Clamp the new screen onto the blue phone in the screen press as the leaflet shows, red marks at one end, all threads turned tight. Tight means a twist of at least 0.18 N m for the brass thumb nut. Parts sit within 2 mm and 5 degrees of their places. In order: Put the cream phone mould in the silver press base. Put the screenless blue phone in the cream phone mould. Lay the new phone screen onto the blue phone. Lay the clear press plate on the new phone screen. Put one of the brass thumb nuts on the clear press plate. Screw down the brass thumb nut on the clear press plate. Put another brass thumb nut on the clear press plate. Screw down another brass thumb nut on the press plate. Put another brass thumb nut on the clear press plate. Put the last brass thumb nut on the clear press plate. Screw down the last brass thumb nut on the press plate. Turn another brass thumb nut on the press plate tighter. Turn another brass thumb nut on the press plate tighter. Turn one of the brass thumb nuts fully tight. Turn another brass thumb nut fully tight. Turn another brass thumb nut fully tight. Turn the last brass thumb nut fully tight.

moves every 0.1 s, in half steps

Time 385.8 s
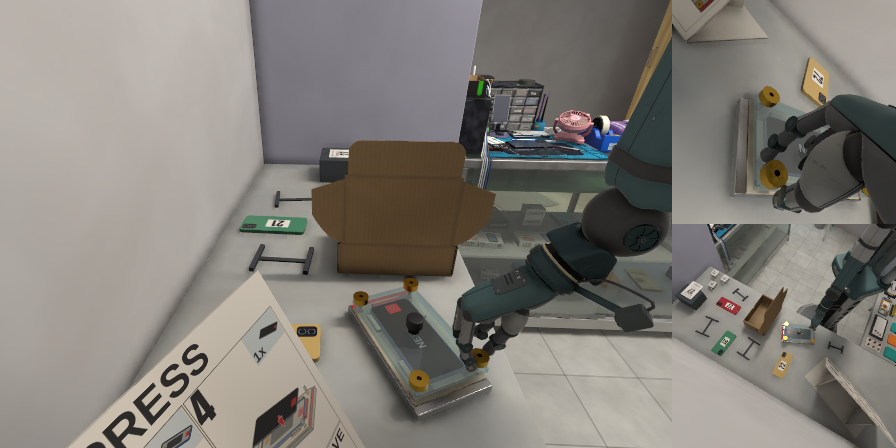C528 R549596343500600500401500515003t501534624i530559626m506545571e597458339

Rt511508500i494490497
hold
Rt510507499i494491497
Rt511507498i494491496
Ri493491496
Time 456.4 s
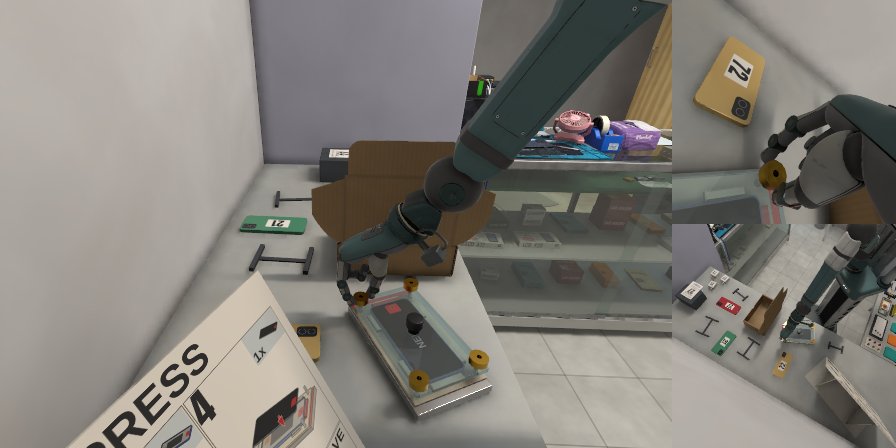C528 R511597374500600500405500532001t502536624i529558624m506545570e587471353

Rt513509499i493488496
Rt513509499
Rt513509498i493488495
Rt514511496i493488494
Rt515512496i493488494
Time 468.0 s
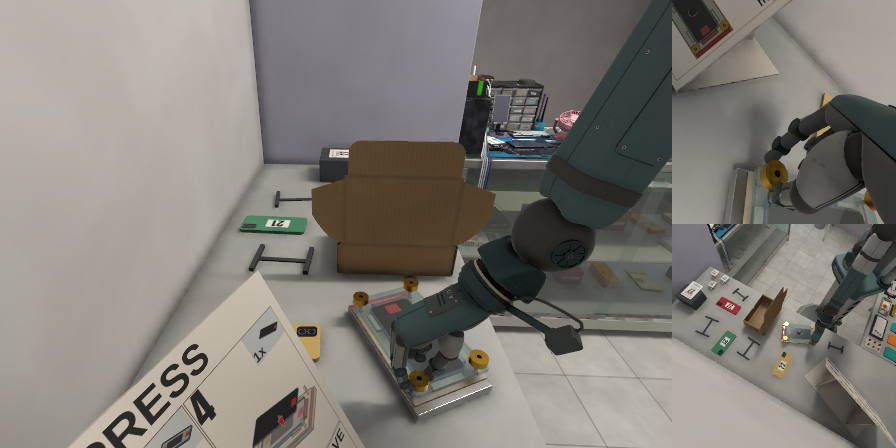C528 R527597334500600500400500506005t506532624i525560626m507544570e590463334

Rt514515494
Ri495484494
Rt511518494
Rt509518494
Rt502498500i498501500
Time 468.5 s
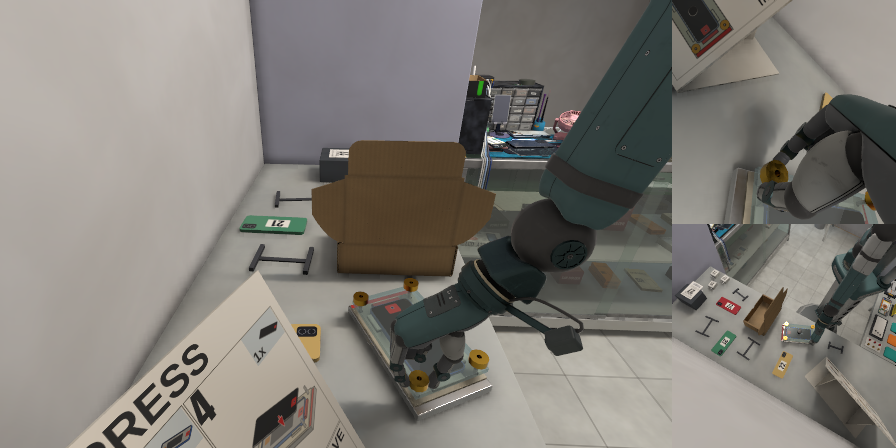C528 R527597334500600500400500506009t517529624i516563625m507544570e590463335

Rt501495500i499504500
Rt498496500i500504500
Rt493498499i506502499
Rt487502500i512498500
Rt485506500i515494500
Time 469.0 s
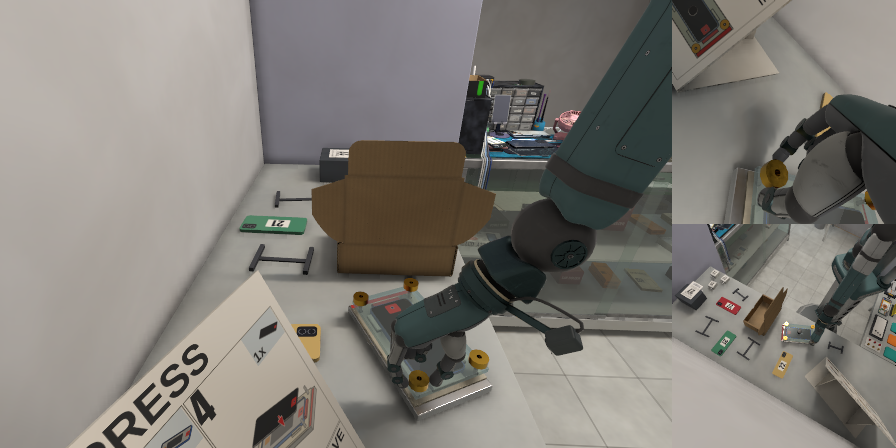C528 R527597334500600500400500506015t511526624i521567625m507544570e590463335

Rt489508500i511492500
Rt498510499i503490498
Rt507514498i494487496
Rt512515498i491484495
Rt514510499i492487496
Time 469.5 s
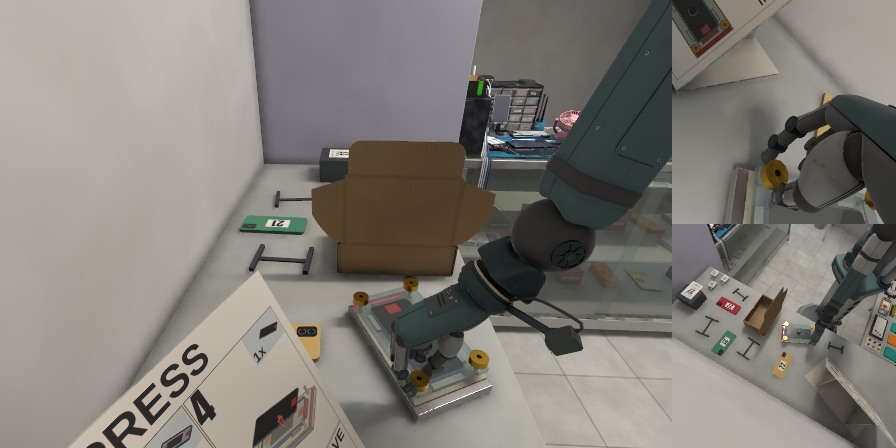C528 R527597334500600500400500506001t503535624i529558625m507544570e590463335

hold
Rt513511497i493487494
Rt513512496i492487494
Rt514513495
Rt514514495
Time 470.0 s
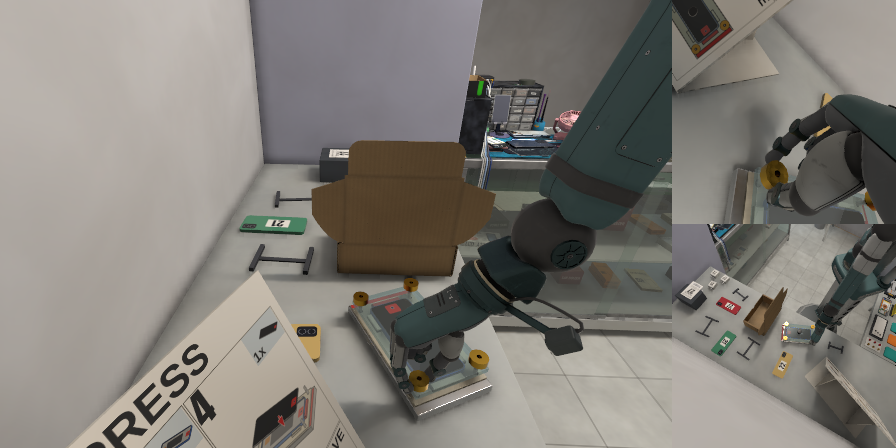C528 R527597334500600500400500506006t507531624i523561626m507544570e590463334

Rt513516494i496485493
Ri496484493
Rt510518494
Rt504499500i496500500
Rt502496500i498503500
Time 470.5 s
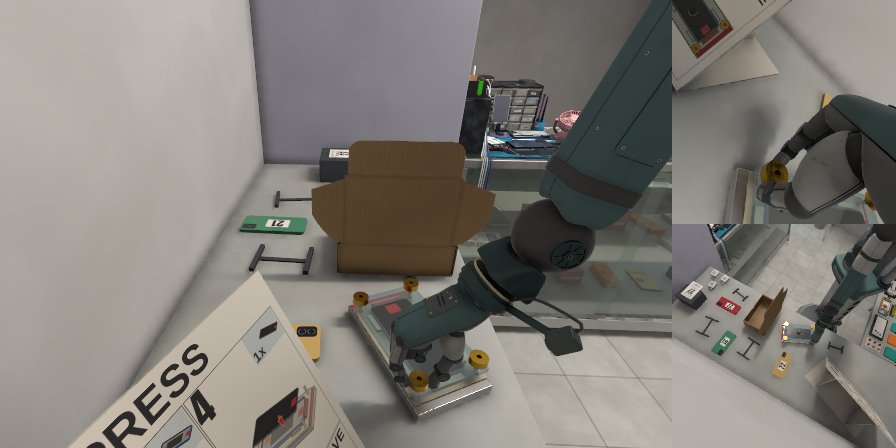C528 R527597334500600500400500506010t517529624i516564625m507544570e590463335

Rt500496500i499504500
Rt496497499i504503499
Rt490500500i510500500
Rt485505500i514495500
Rt486508500i513493500
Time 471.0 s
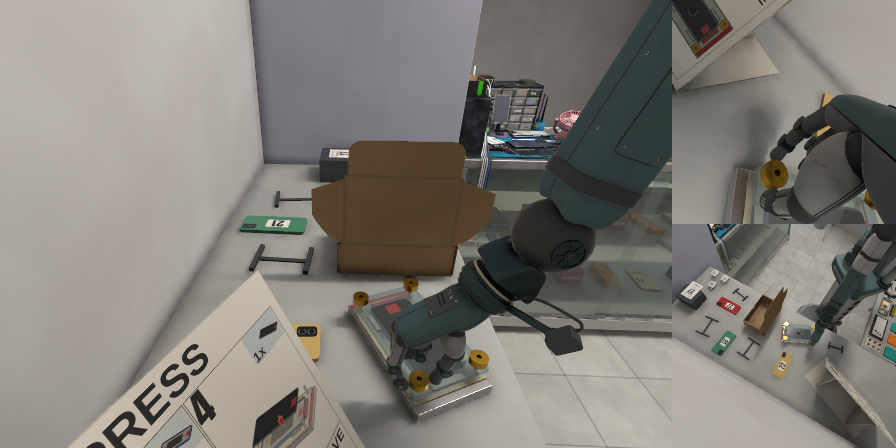C528 R527597334500600500400500506015t511525624i522567625m507544570e590463335

Rt493509499i506491499
Rt504512499i498488498
Rt511515498i492484496
Rt515510499i492487496
hold
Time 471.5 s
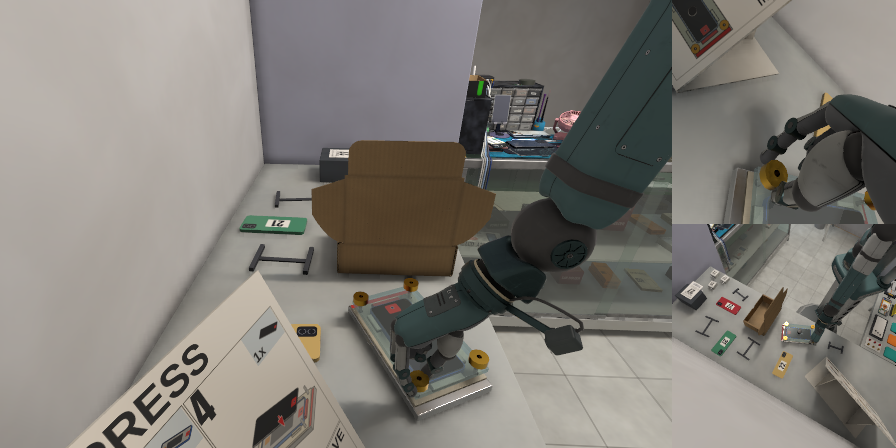C528 R527597334500600500400500506001t503535624i529557626m507544570e590463335

Rt513510498i492488495
Rt513511497i493487494
Rt514513495i493487493
Ri494486493
Rt514515494i494485493
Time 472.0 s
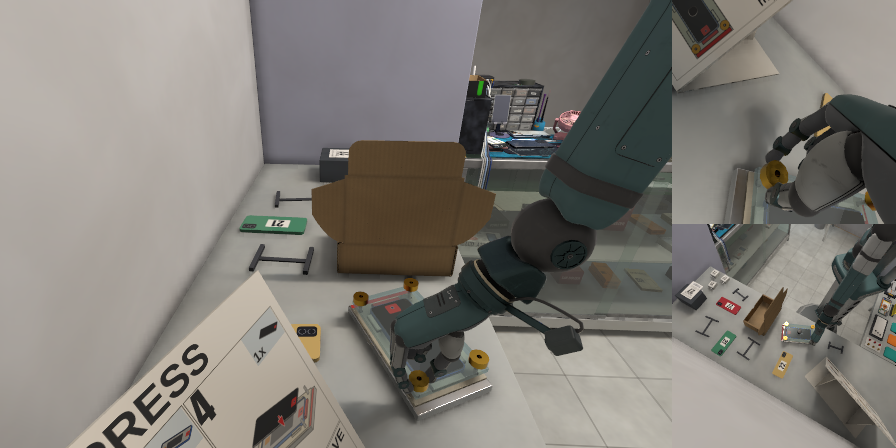C528 R527597334500600500400500506006t508531624i524561626m507544570e590463334

Ri495484494
Rt511518494
Rt504500500i496500500
Rt502498500i498502500
Rt500496499i498504499
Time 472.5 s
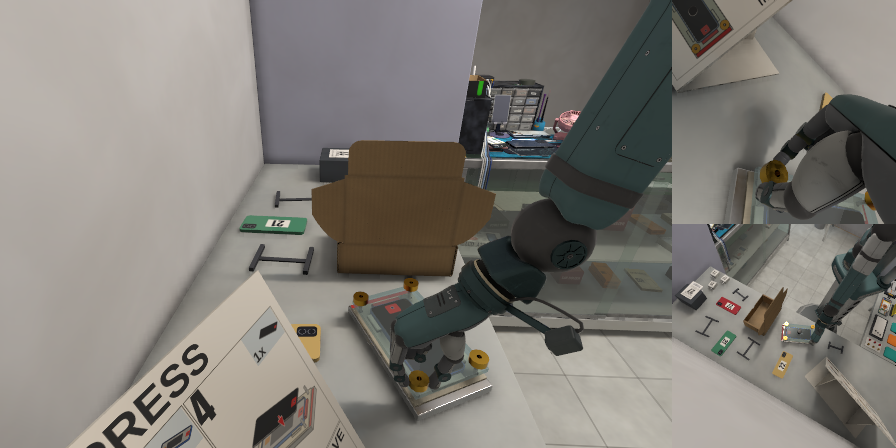C528 R527597334500600500400500506011t517528624i516564626m507544570e590463335

Rt498497499i501503499
Rt492499500i507501500
Rt487503500i513497500
Rt485507500i515493500
Rt490508500i509492500
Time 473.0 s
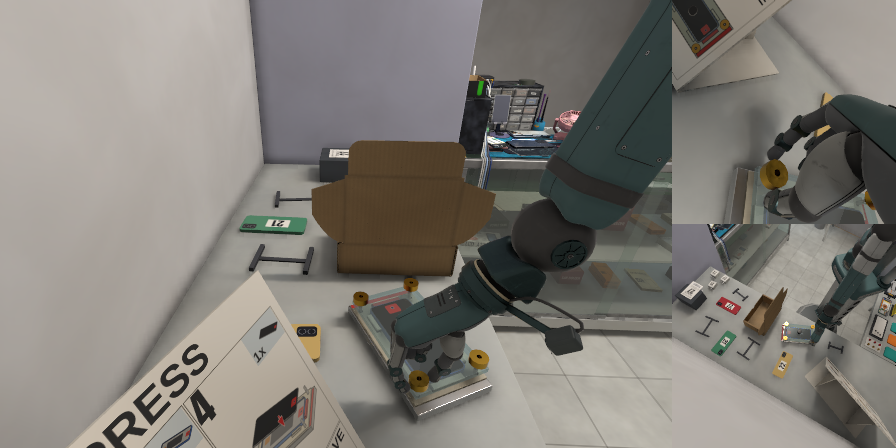C528 R527597334500600500400500506011t505528624i528564625m507544570e590463335

Rt500510500i501490499
Rt509514498i493486496
Rt512515497i491484494
Rt514510498i493487495
Ri493488495
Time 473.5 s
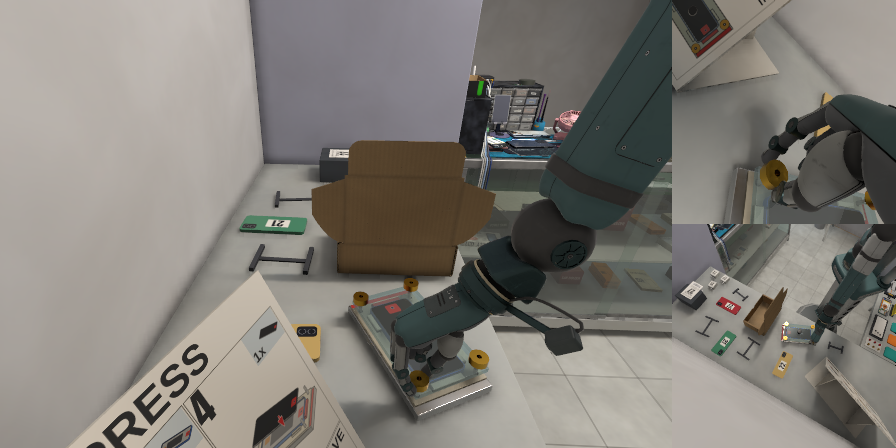C528 R527597334500600500400500506001t503535624i529558625m507544570e590463335

hold
Rt514512496i493487494
Rt514513495i493486493
Rt514514495
Rt513516494i494485493
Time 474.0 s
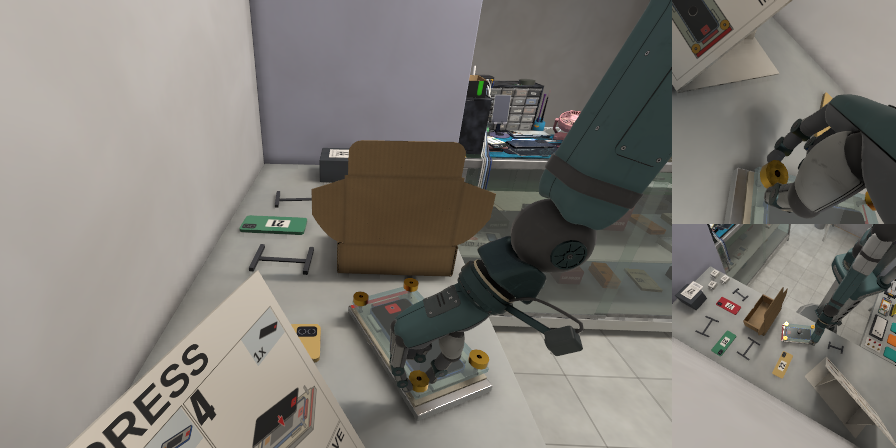C528 R527597334500600500400500506007t508531624i523561625m507544570e590463334

Rt511517494i496484494
hold
Rt503499499i499501500
Rt501496500i500504500
Rt499496500i500504500
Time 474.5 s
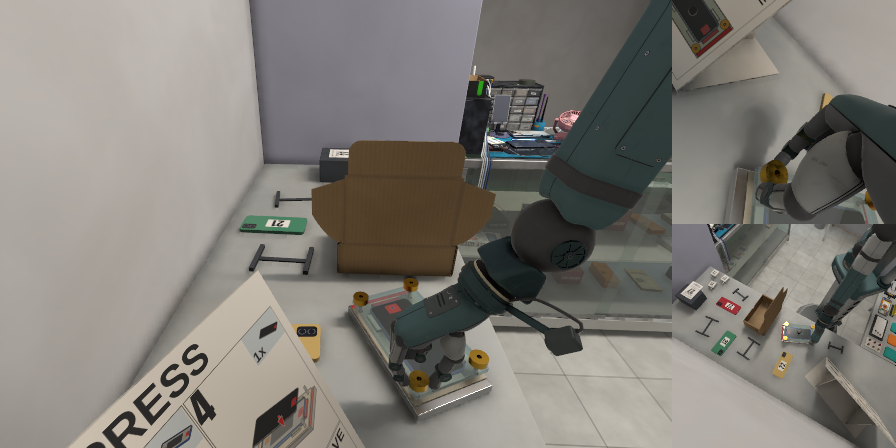C528 R527597334500600500400500506012t517527624i515565625m507544570e590463335

Rt495497500i505502500
Rt488501500i510499500
Rt484505500i514494500
Rt486508500i512493500
Rt496510499i505491499
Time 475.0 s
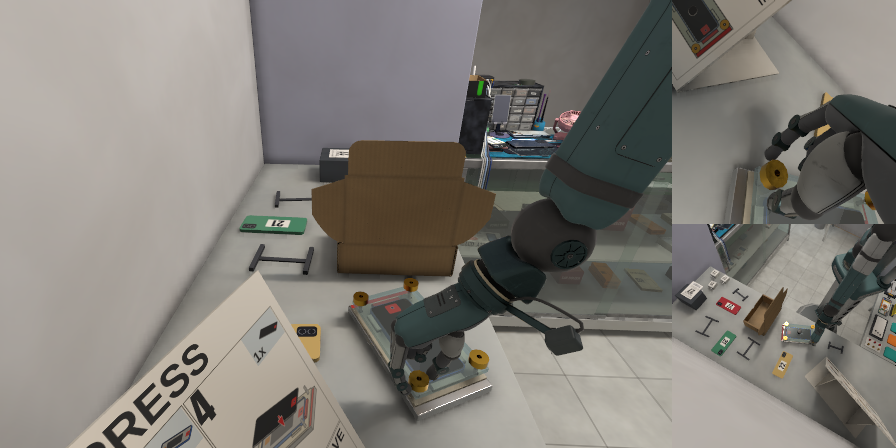C528 R527597334500600500400500506009t501529624i529563625m507544570e590463335

Rt506513499i496487497
Rt513516498i492484495
Rt514510499i492487496
Rt514510498
Ri493487494
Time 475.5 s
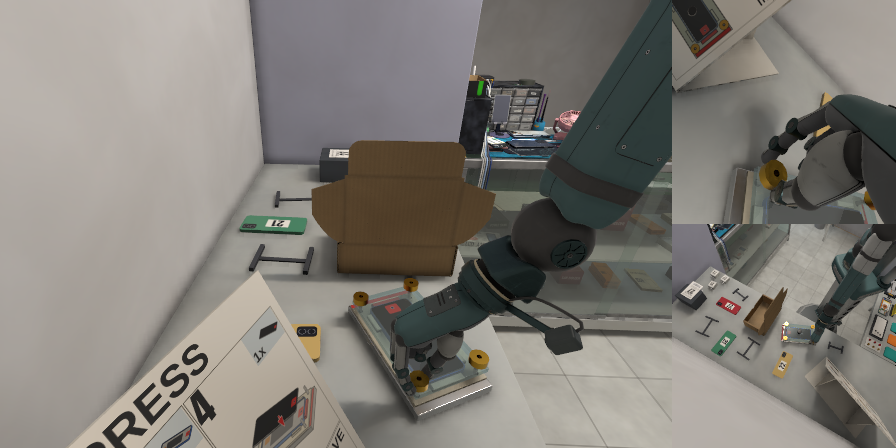C528 R527597334500600500400500506001t504534624i529558626m507544570e590463335

Rt514511497i493487494
Rt514513495i493486493
Ri493486494
Rt513515494i494485493
Rt512517494i495484494
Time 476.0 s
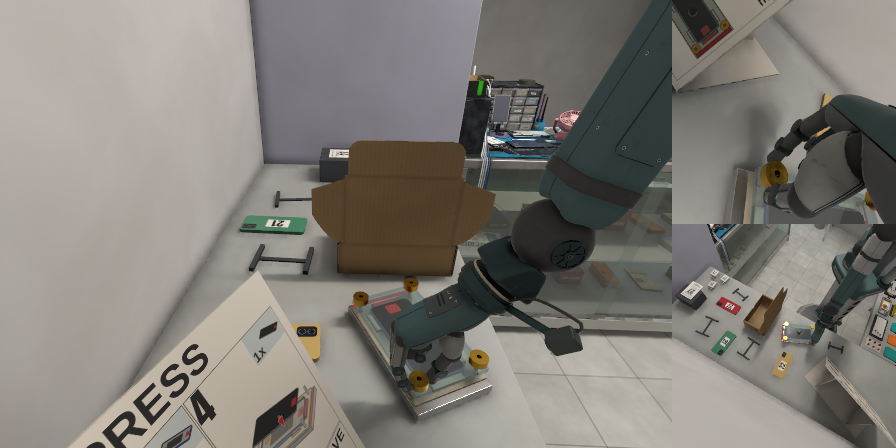C528 R527597334500600500400500506008t510530624i522562626m507544570e590463334

hold
Rt504500500i496500500
Rt502497499i497503499
Rt502496499i498504499
Rt498497499i502503499
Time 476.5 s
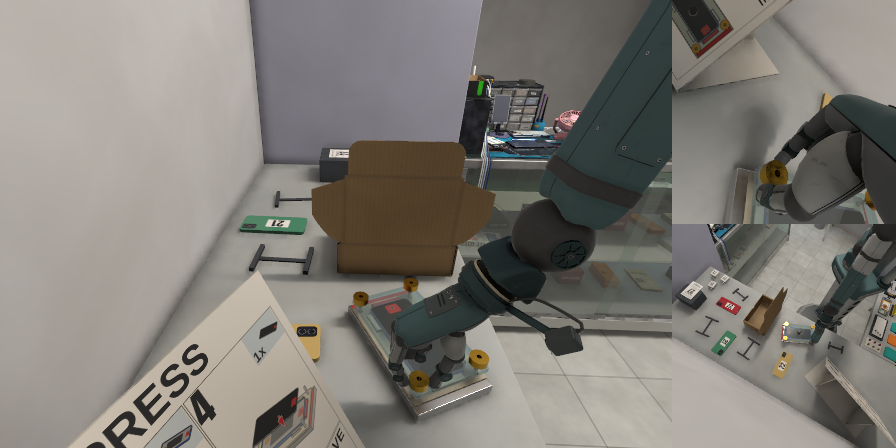C528 R527597334500600500400500506013t517527624i515566625m507544570e590463335

Rt491499500i508500500
Rt485504500i513496500
Rt485507500i514493500
Rt492509500i508492500
Rt502511500i499489499
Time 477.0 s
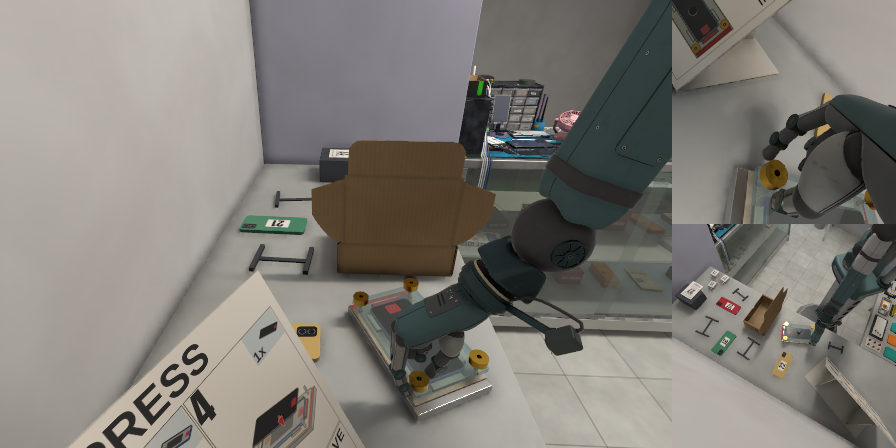C528 R527597334500600500400500506008t501530624i530562625m507544570e590463335

Rt510515499i492485496
Rt512515497i491484494
Rt514510498i493488495
hold
Rt514510497i494487494
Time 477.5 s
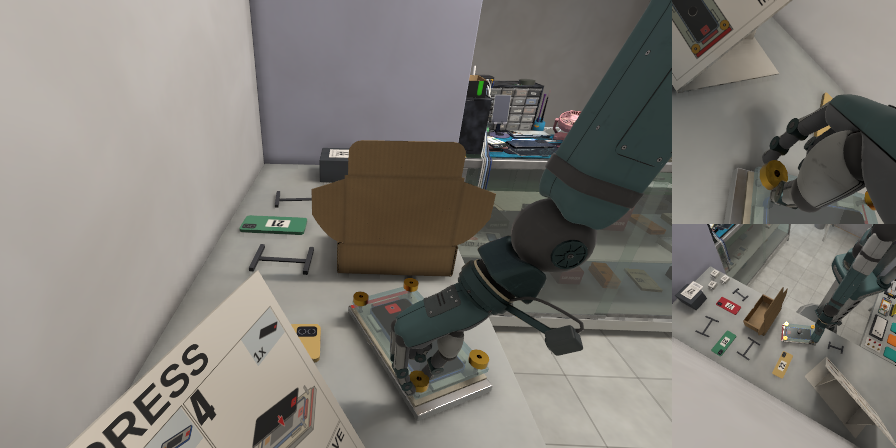C528 R527597334500600500400500506002t504534624i527559626m507544570e590463335

Rt514512496i494487494
Rt514513495i493486493
Rt514514495
Rt513516495i494484494
Rt511517494
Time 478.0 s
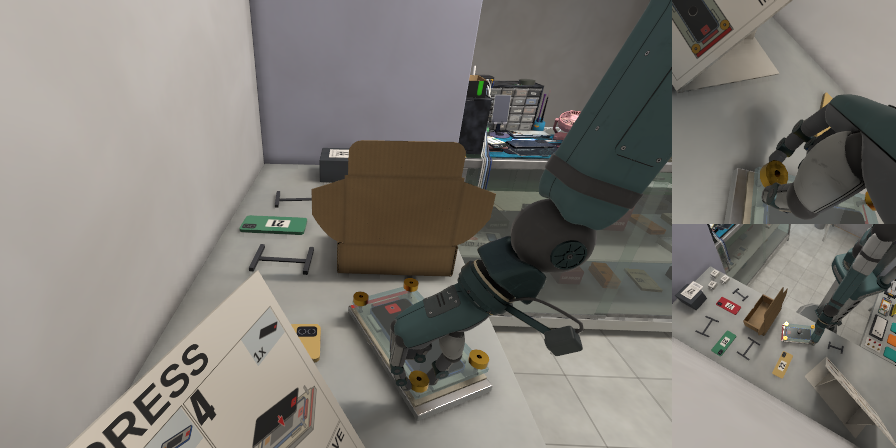C528 R527597334500600500400500506008t511530624i521562625m507544570e590463335

hold
Rt503498499i499501499
Rt501495500i500504500
Rt499496500i501504500
Rt493498500i506502500
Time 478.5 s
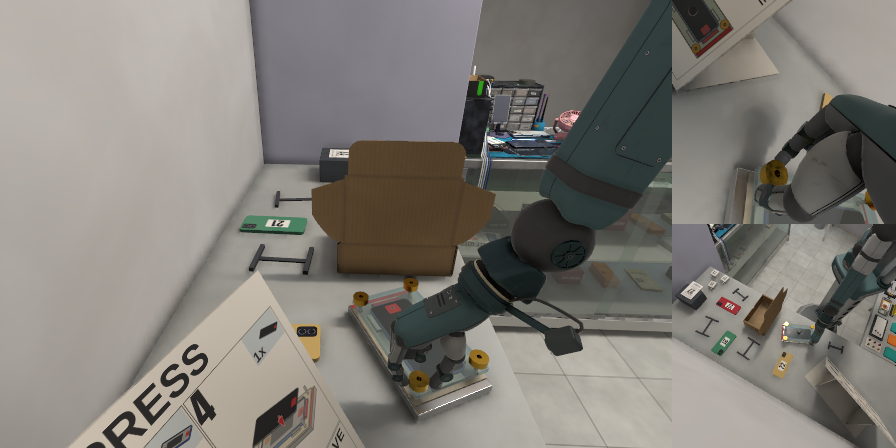C528 R527597334500600500400500506013t517526624i515566625m507544570e590463335

Rt487502500i512498500
Rt484506500i514494500
Rt489508500i511492500
Rt498510499i503490498
Rt508514498i495486496
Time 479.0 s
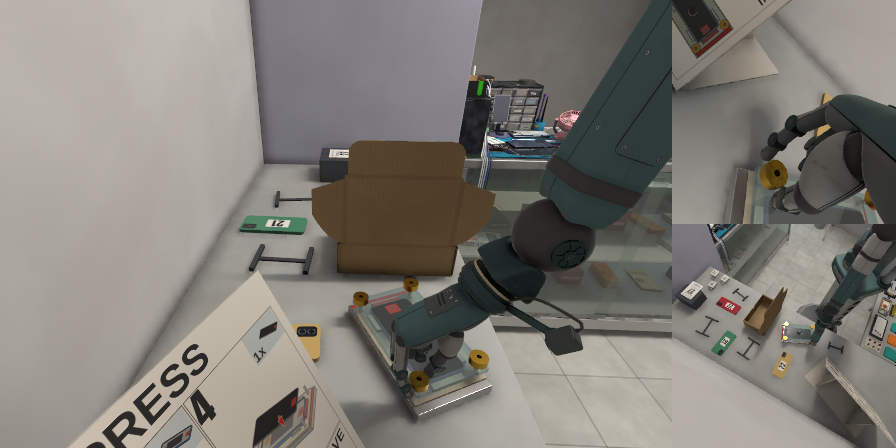C528 R527597334500600500400500506004t501532624i531559625m507544570e590463335

Rt512516497i491484494
Rt514510499i492487496
hold
Rt513510498i493488495
Ri493487494
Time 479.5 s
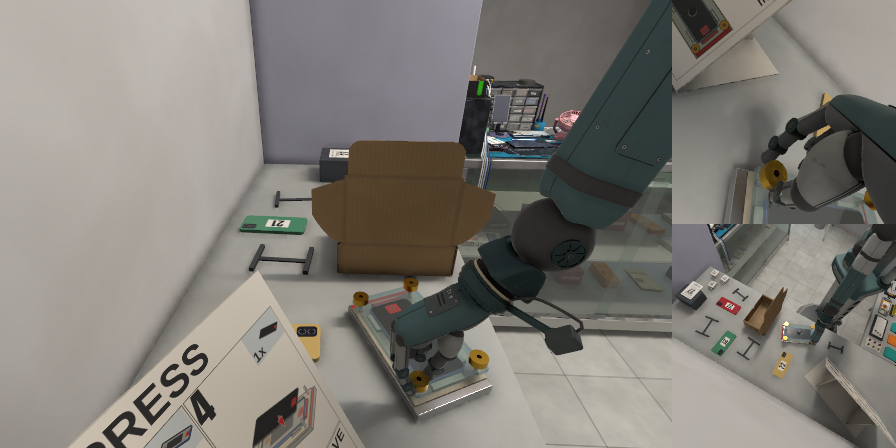C528 R527597334500600500400500506003t505533625i529558626m507544570e590463335

Rt513512497i493487494
Rt512513496i493487494
Rt513514496
Rt512514495
Rt511515495i496485494
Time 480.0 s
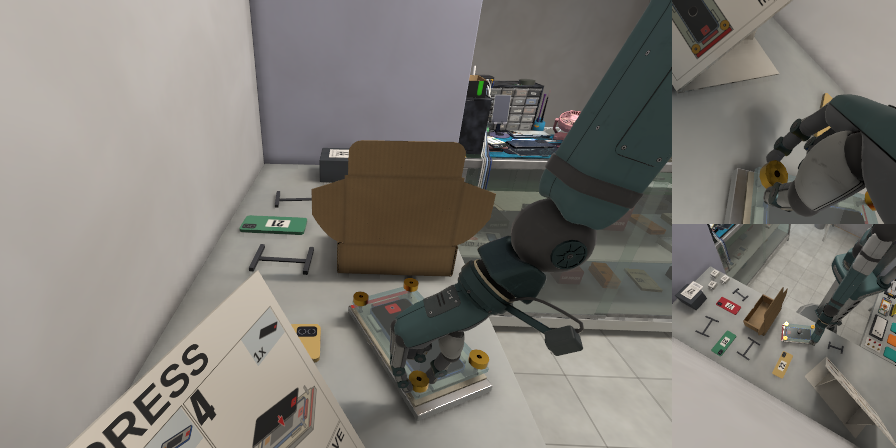C528 R527597334500600500400500506007t509530625i523561626m507544570e590463334

Rt500499499i498501499
Rt498497499i500503499
Rt497496499i502504499
Rt496498500i503501500
Rt494501500i506499500
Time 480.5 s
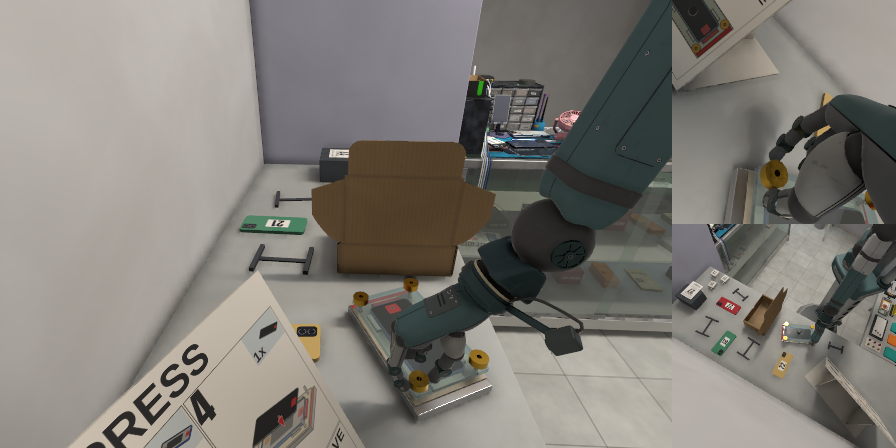C528 R527597334500600500400500506013t508526624i524566625m507544570e590463335

Rt492505500i507496500
Rt493506500i507494500
Rt498507500i502493500
Rt506511499i496489498
Rt512515498i492485495
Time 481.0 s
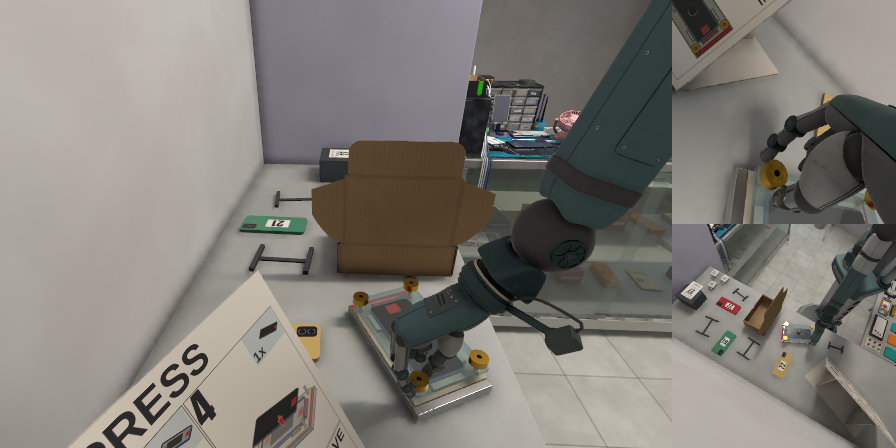C528 R527597334500600500400500506001t502535624i530558625m507544570e590463335

Rt514510499i492487496
hold
Ri494489496
hold
Rt511511498
